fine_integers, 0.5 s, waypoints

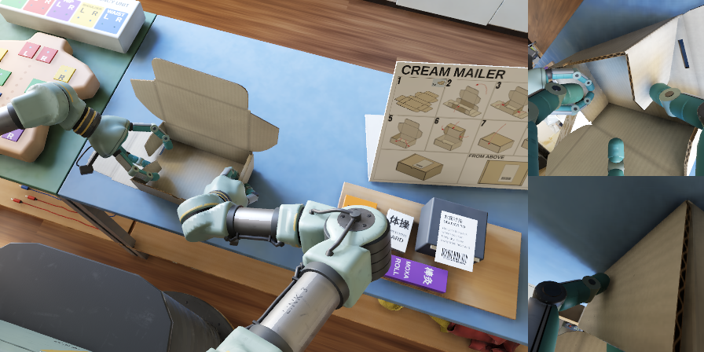R 499 -122 35, 63 -4 -78, 6 100 0, 8, tips 0 -16 146, 9 6 144, -8 6 144. L 480 68 86, 0 -75 -66, -1 66 -75, 74, tips 0 45 147, 39 -22 147, -39 -22 147. Base. Camera 166 -278 921, 39 11 -92, 29 -96 1
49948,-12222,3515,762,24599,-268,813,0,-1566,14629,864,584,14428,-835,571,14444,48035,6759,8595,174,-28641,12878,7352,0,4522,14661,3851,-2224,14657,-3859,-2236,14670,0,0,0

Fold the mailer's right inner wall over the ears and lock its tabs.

49901,-12148,3486,753,24628,-157,0,0,-421,14101,631,-45,14120,-582,-143,14131,44458,3057,8595,169,-28060,14228,7342,0,4548,14653,3858,-2226,14647,-3862,-2235,14656,-4,-30,-13
